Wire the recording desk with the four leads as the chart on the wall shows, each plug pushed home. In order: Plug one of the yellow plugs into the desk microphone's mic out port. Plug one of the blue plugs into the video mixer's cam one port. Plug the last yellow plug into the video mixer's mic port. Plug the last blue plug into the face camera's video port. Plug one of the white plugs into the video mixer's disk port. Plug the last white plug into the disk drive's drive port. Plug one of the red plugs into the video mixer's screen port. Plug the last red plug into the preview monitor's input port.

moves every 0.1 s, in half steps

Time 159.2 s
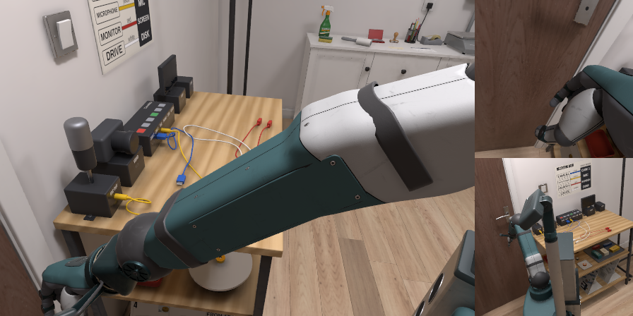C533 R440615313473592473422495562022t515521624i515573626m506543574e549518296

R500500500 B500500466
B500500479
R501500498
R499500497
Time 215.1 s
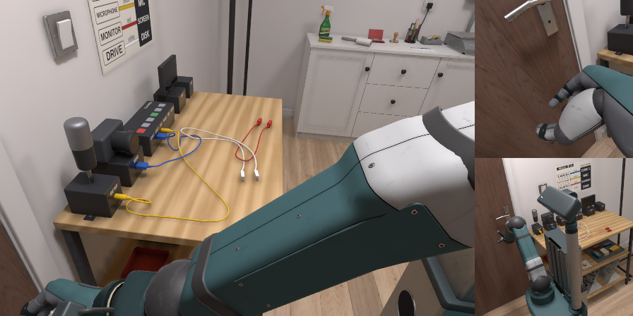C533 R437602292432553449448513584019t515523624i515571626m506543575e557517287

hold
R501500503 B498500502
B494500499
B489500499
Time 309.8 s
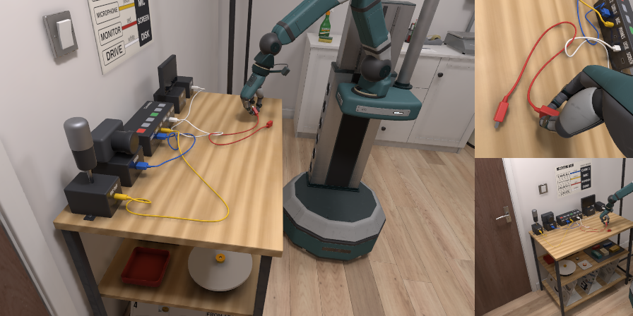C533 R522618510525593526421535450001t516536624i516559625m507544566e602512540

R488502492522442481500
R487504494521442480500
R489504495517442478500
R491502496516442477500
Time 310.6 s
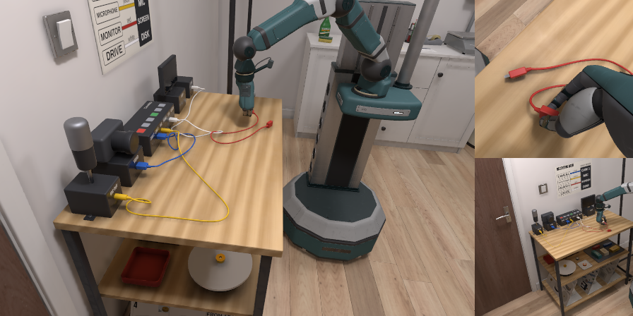C533 R517618510511577562499563422001t516536624i516559625m507544566e585527531

R491502499503442473500
R490502501500442471500i501493498
R488502499498442470500t500507498i501492498m500500499
R489502498497444469500t500509497i501491497m500500498
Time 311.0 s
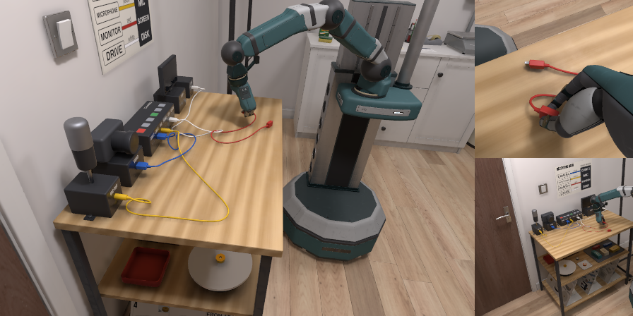C533 R514619510499576565544558432001t516536624i516559625m507544565e578536527

R491500499493444467500t501510497i502489497
R490500501491444467500t501511496i502488496
R489500502487446465500t501512496i502487496m500501499
R490500501487450465500
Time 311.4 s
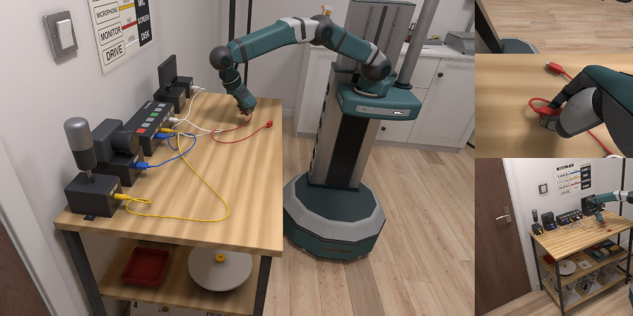C533 R511619511494582557580538454000t515536624i516558626m507545563e572548525

R488504499486456467500
R491518499488468475500
R497532498491480484500
R499534497496490492500t501510497i502489496
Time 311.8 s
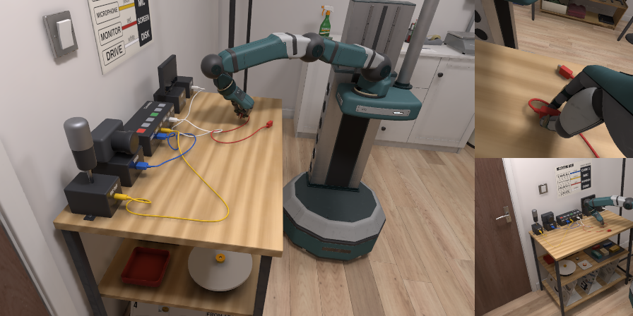C533 R510623510496587549593521470000t515536624i516558626m507545563e566563523

R501530498t501506498i501493498
R501520498t500502499i500498499
Rt500499500i500501500
Rt500497500i500503500
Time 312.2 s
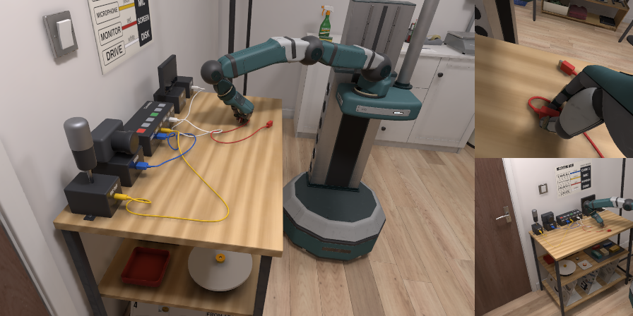C533 R510627510496587549593520471003t515534624i516559626m507545563e566565523

Rt500496500i499505500
Rt500489500i499511500m500499505
Rt500491500i499512499m500500505
Rt500494500i499512499m500499505
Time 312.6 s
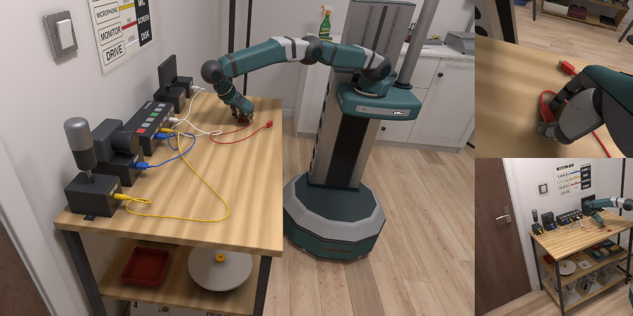C533 R510626510496587549593520471016t515525624i515567625m507545567e566565523

Ri499509500
Rm499498505
Ri500505501m499499505
Ri500504501
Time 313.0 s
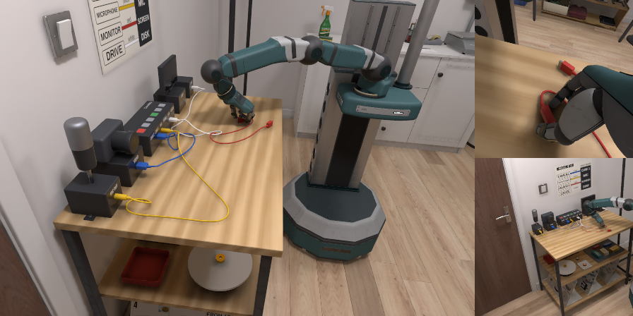C533 R510626510496587549593520471018t515524624i515571624m506543573e566565523

hold
Ri499503501m500500501
Ri499502501
hold
Ri499501501
hold
Ri500500501
Ri500500501
R499500497
R500484493i500500501
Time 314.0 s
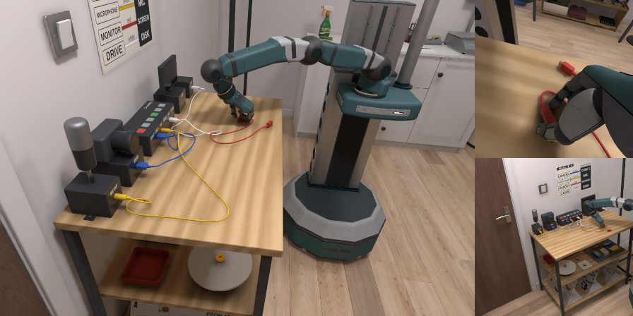C533 R510626510496587549593520471018t515524624i515571626m506543574e566565523

R499462487499498504500i500499500
R489438483494498516500i500498499
R481430485489498527500i500498499
R482438488489500527500
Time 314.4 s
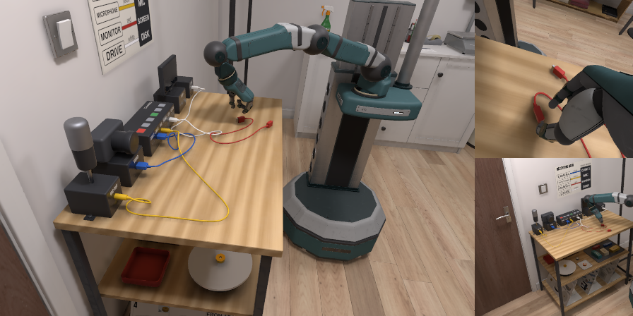C533 R507613507484588544590531470017t515524624i515569626m506543574e569556523

R487454491492500519500
R491476496496500509500
hold
R500500500499500502500
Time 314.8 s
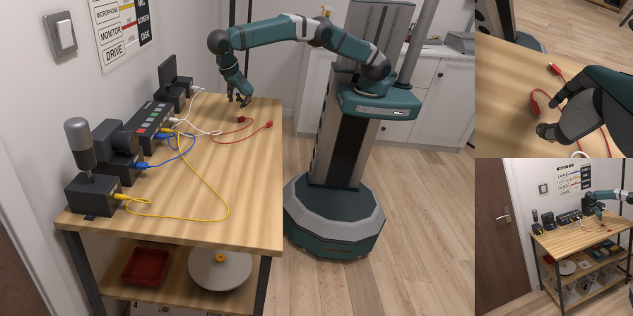C533 R505609506479588542588536469017t515524624i515569626m506543574e571550524

hold
hold
R503502502503510507500
R505504503504524515500
